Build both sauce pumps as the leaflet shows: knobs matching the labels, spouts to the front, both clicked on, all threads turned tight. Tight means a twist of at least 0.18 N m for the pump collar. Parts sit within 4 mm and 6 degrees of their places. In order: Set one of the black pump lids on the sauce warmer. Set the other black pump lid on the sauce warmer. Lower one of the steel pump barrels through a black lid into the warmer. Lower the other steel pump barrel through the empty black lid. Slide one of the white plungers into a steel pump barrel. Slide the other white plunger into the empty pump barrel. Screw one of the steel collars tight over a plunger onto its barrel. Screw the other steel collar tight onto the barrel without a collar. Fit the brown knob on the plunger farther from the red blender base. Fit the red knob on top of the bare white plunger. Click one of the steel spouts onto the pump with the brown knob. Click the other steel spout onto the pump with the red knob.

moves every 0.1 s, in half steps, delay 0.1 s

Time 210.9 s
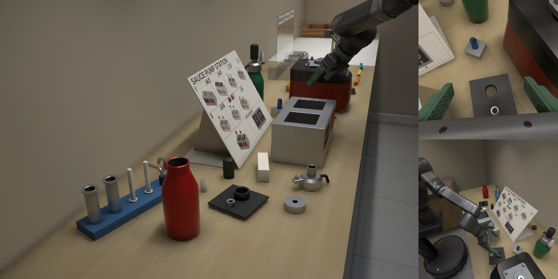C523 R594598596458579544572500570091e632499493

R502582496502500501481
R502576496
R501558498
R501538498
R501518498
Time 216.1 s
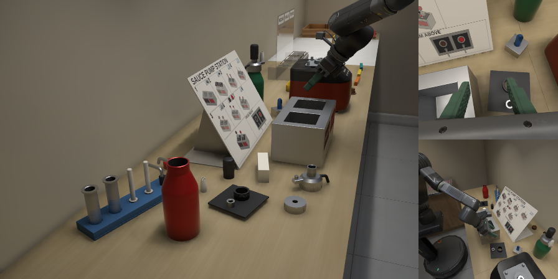C523 R583598580447579530548500588053e630494486

R517574551500482500500
R511580532501488503500
R506568514
R506546505
R503522499501500498500
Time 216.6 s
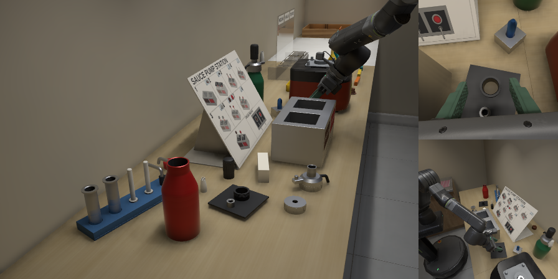C523 R586617591443579523538500593060e631511504

hold
hold
hold
R497510501
R492524503501500503500
R489536504
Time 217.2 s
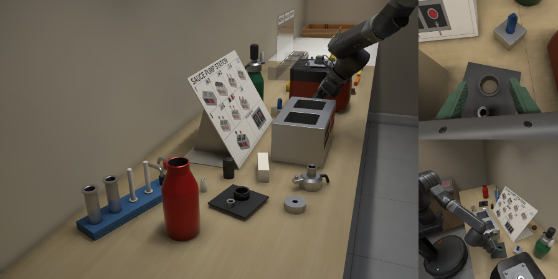C523 R586620591444579523538500593060e630513505

R489538504
R489534504
R492522503
R496510498
hold
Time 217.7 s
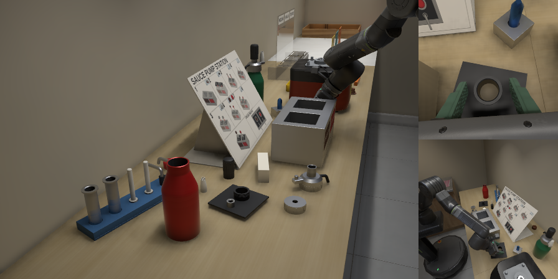C523 R583629592443579523538500593060e628520509

hold
R501498498500500500460
R501498498500500500460
R501498498500500500460
R501498498500500500460
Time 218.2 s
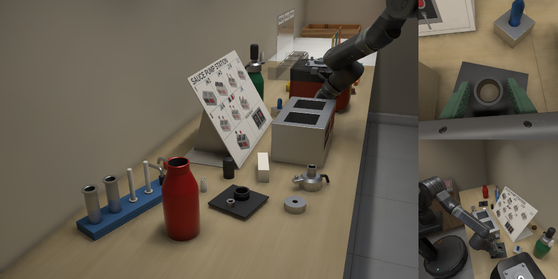C523 R583629592443579523538500593039e628520509

R501498498500500500490
R501498498500500500490
R501498498500500500490
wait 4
R501482498
R503462499
R504436502
R504418502
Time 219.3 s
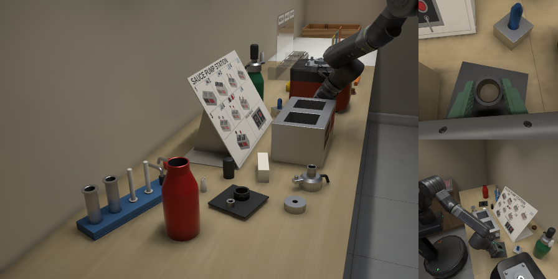C523 R583626593443579523537500593039e628518508

R504404502
R504396502
R500394496500496500500
R497398483500494500500
R491408460500492500500
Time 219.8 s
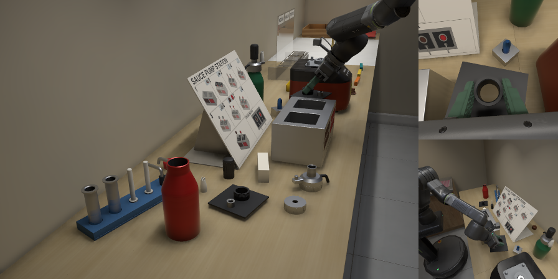C523 R583599593443579522536500593039e632504498

R484422438500488500500
R476452417500484500500
R475480403500482500500
R473498397500480500500
R473508397500480500500
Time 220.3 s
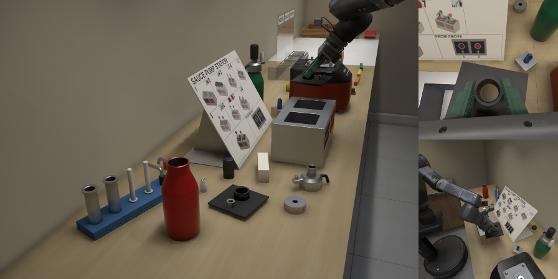C523 R578586573440579515524500597039e632491484

R476524408500482500500
R481534421500484500500
R489536450
R496530476497496501500
R502518492
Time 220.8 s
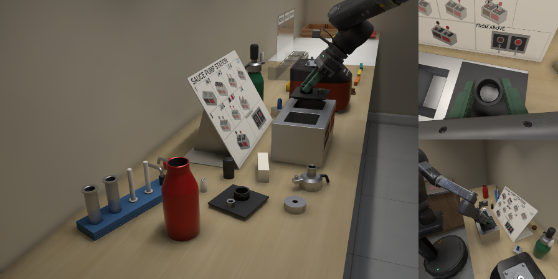C523 R573592555439579508512499599039e630489479

hold
hold
hold
R500510500503500499500
R500520500
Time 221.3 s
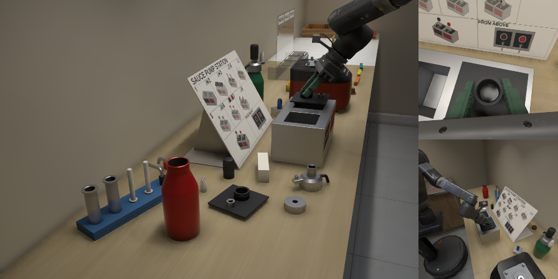C523 R573595554439579506511500599039e630490480

R501524498
R504520497
R502510496
R501502498
hold
R501500498
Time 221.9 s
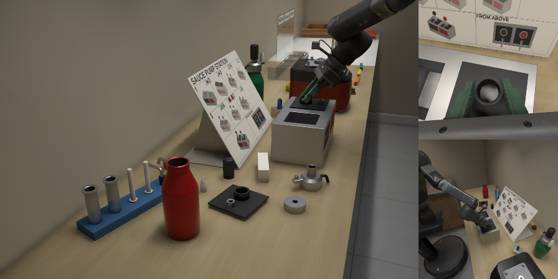C523 R573600554439579507511500599039e629491482

R501500498500500500517
hold
hold
hold
hold
hold
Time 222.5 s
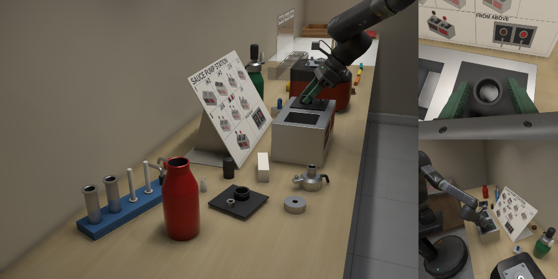C523 R573600554439579507511500599056e629492483

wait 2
R506482496
R511466496
R512446493
R504440482501498498500
R483452454500496491500
R459472426496496485500
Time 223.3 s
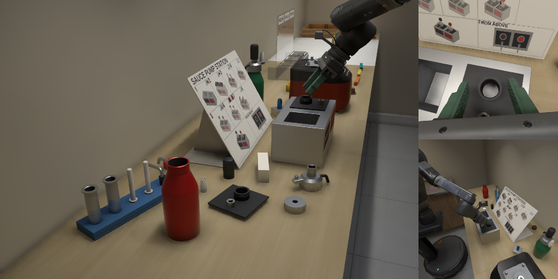C523 R574589552440580507510499599056e631485474

R444488410497496483500
R443496407497494483503
R443498407497494483500
R445500408498496481500
R445500408498496481500
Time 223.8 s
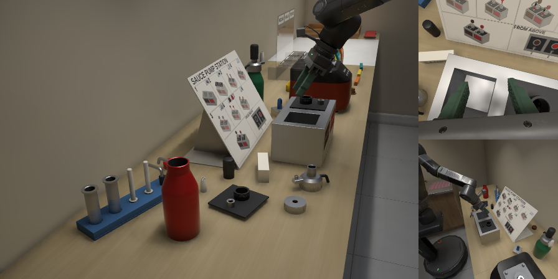C523 R561587531452587502506501600056e626481463

R445500408498494481500
R445500408497494483500
R445500408499496484500
R444502410500496482500
R444504410500494482500
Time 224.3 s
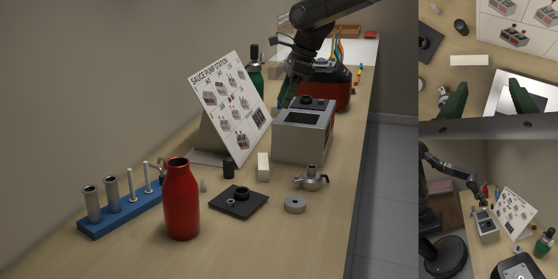C523 R546588507467594499502501600059e618480451

R446510411500494482500
R448516412500496482500
R447526413501496485500
R449536414501496485500
R452546421501496485500
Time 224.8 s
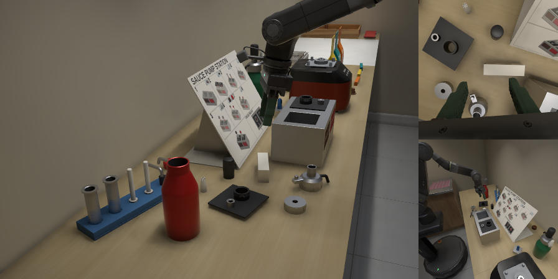C523 R531592484483599499498501600059e606484442

R457556425501496485500
R459562433502496487500
R463566439501496489500
R470566452500496491500
R480564463499498493500
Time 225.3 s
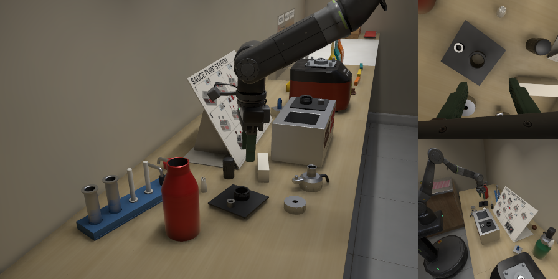C523 R519607464497600500494500600059e590494435

R490554479
R497540492500500500500
R501520498
hold
hold
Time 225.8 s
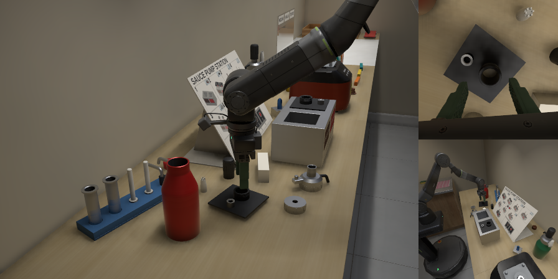C523 R516620459500600500494500600059e582501433

hold
hold
R503500504
hold
hold
hold
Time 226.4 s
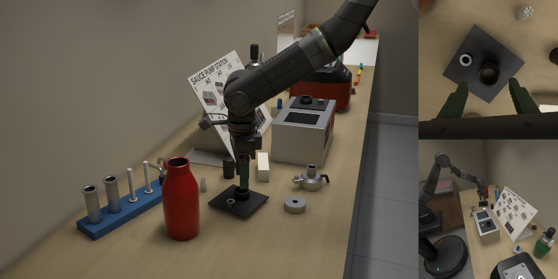C523 R516620460500600500494500600059e582501433

R502512501
R501526503
R499538502
R499540502
R502536501
R503524499
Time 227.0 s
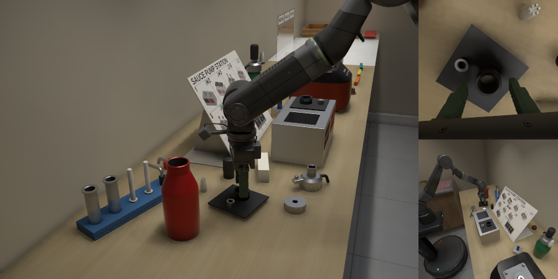C523 R515627460500600500494500600059e578505434

R503510499
hold
R502500501
R502500501500500500460
R500498500500500500460
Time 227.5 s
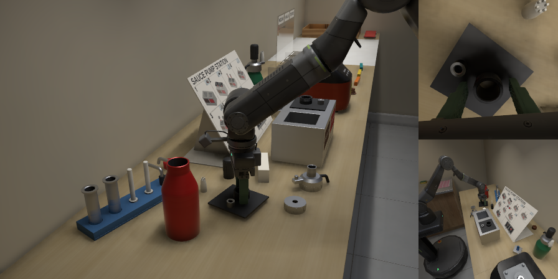C523 R515631460500600500494500600059e576507434

R500498500500500500460
hold
R503500499500500500460
R503498499502500501461
hold
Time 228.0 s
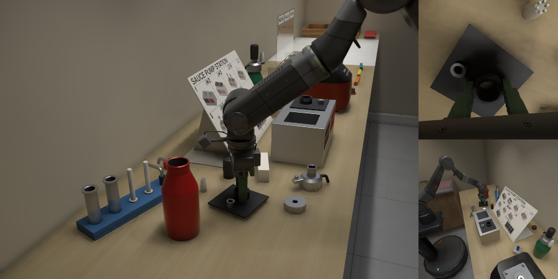C523 R515631460500600500494500600039e576507434

R502498501500500500500
hold
hold
R503498499
hold
hold
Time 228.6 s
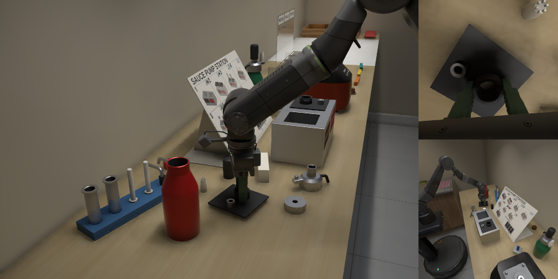C523 R515631460500600500494500600039e576507434

hold
R503480504500498500500
R507460508500494500500
R517436520500484500500
R525420530500474500500
R531412540500468500500
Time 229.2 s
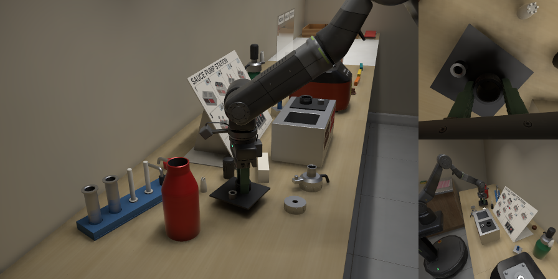C523 R517624462500600500488500599039e580503435

R534414544500464500500
R535424546500462500500
R535436546500462500500
R535448546500462500500
R536458545500462500500
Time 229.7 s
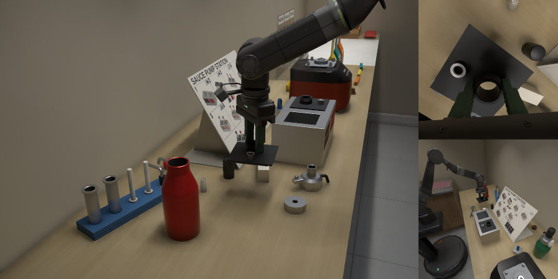C523 R525603474500600500456500590039e594491439

R536466545501462498500
R536472545501464498500
R534478544500464500500
R535482546500462500500
R535486546500462500500
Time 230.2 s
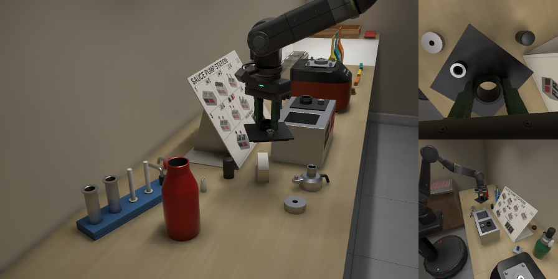C523 R534595486500600500428500570039e601487443

R536492545500462500500
R536496545500462500500
R534496544500462500500
R534498544500462500500
R536498545500462500500
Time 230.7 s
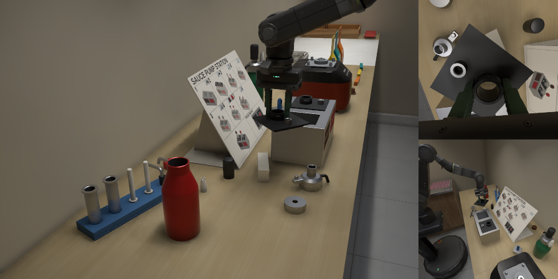C523 R543593498500600500408500540039e605486449

R536498545500462500500
R536498545500462500500
R534498544501462498500
R534498544501464498500
R534498544500464500500
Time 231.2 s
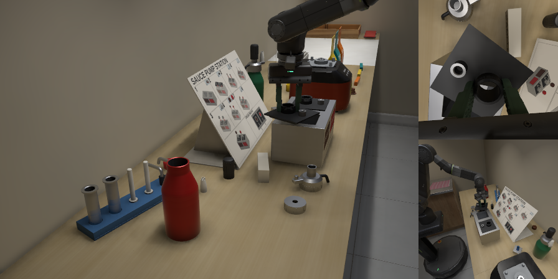C523 R552593510500600500400500506039e609486455

R536498545500462500500
R535498542502464501500
R531500537502468501500
R520512523500478500500
R509524509
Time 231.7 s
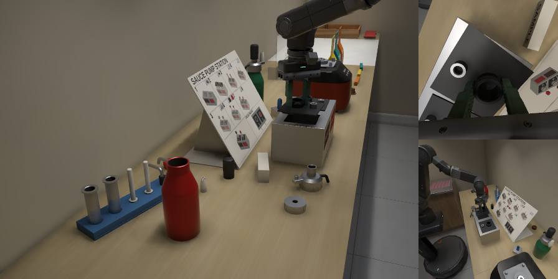C523 R562593523500600500404500471039e611487461

R503520499501498498500
hold
hold
hold
hold
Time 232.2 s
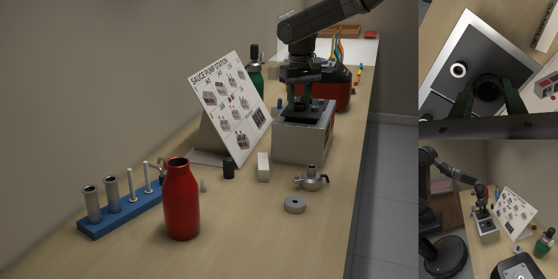C523 R562597523500600500405500469039e610488462

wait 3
R500508496499498502500
R500518496
R501522498
R501520498
hold
R502502496
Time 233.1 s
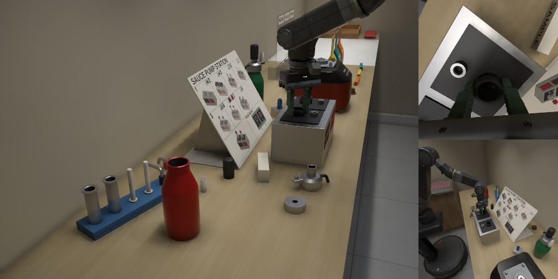C523 R562602523500600500405500468039e609490463

hold
hold
R501500498499500502517
hold
hold
hold
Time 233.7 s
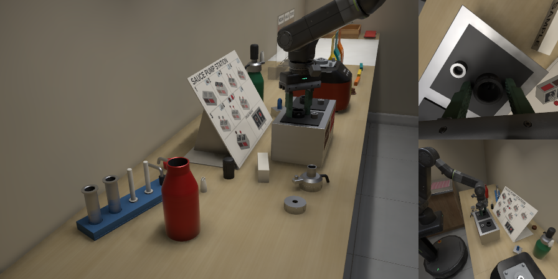C523 R562602523500600500405499468056e609490464

hold
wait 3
R501480498
R499464497
R496448494502502501500
R487446487501506503500
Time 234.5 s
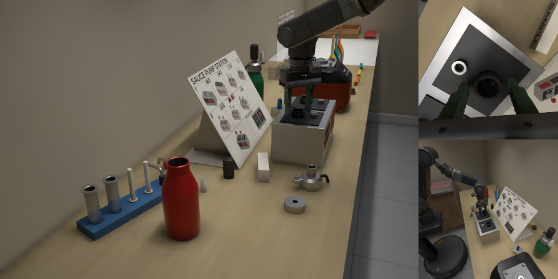C523 R562598523499600500405499468056e610488463

R456462467501516507500
R427484448501526512500
R414496440500532513500
R412498439499534515497
R412498439498534517500
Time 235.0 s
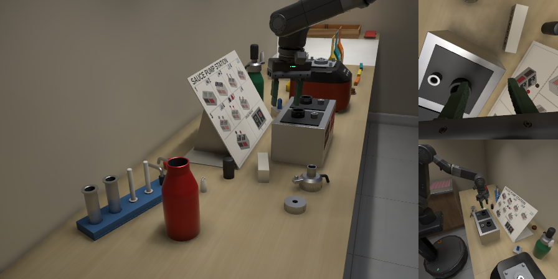C523 R548591514492600501401492485056e609486456

R414498440496534516500
R414498440494534517500
R412498439494532517500
R412496439492532516500
R414496440490532515500
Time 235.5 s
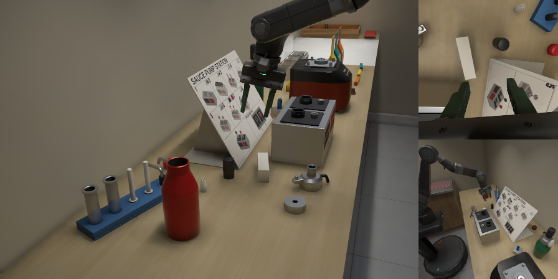C523 R524591498478598502404478517053e602488448

R414498440489532517500
R415498438488532516500
R417498439488530516500
R416496440485530517497
R416496440483530516497
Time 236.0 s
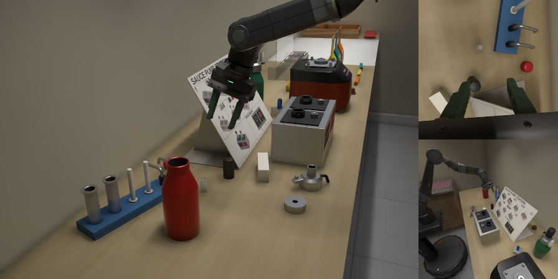C523 R501591482466594501417469546053e594492442

R414496440483530516500
R416496440481528515500
R416496440481528515500
R417498441479528514500
R416496440478526514500
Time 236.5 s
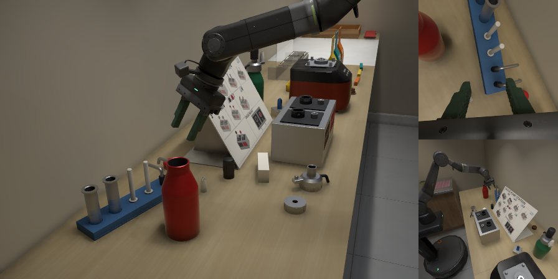C523 R478590466453588497438469572050e584499436

R417496441478526514500
R418496440476526513500
R420496440476524513500
R419494442474524512497
R419496442474524512497
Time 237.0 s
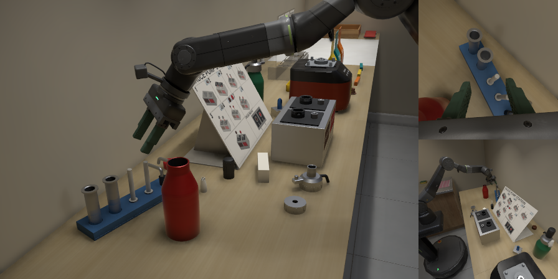C523 R455590450443581492460481590050e573510430

R421498443474522512500
R430512452478518509500
R442528464481512506500
R462536481489506504500
R481532493
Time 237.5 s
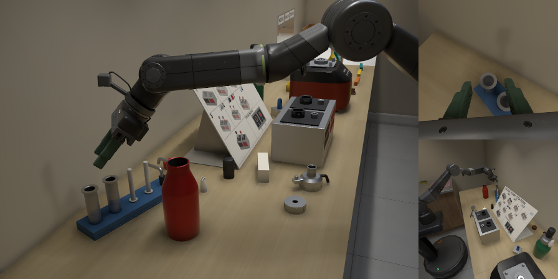C523 R435593436435575486478499598047e562527425

R495516497
hold
R504498502
hold
hold
hold
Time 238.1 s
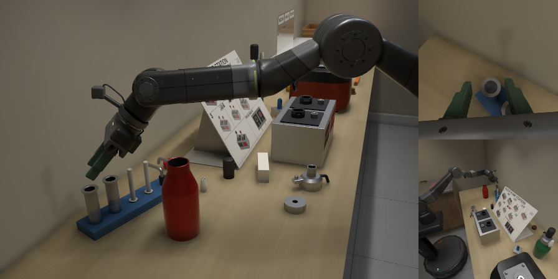C523 R432597435434574486479500598047e560532425

hold
R504496504
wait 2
R502498501
hold
R500504500
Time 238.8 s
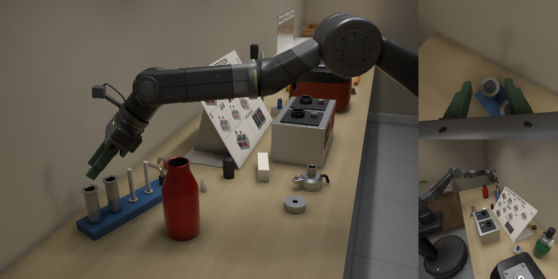C523 R432597436434574486479500598047e560532425

R496516500
R490530497500502500500
R486538497
R487534498
R491526500
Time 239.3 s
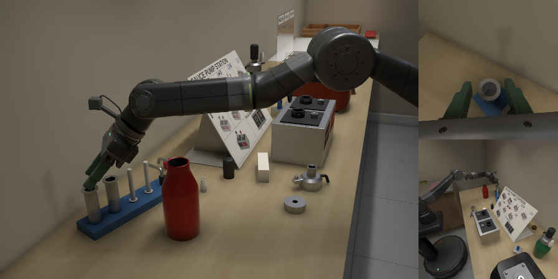C523 R429604435434574486480500598047e558538425

R496514498
hold
R502500501
R502500501502500501460
R504500502500500500460
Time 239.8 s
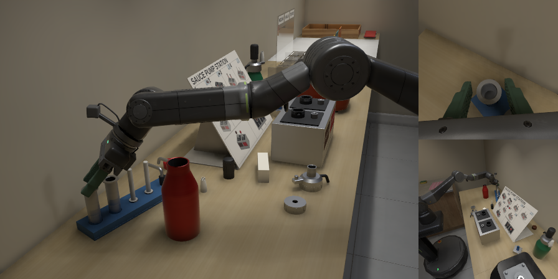C523 R428607435434574486480500598047e556542425

R504498500500500500460
hold
R502498501500500500460
R502498501
hold
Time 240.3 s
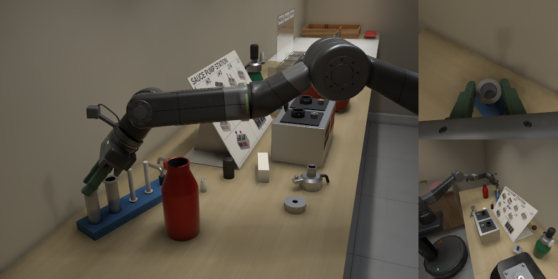C523 R428607435434574487480500598036e556542425

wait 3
R502482501
R504462500
R509440495
R513426491
R521412486
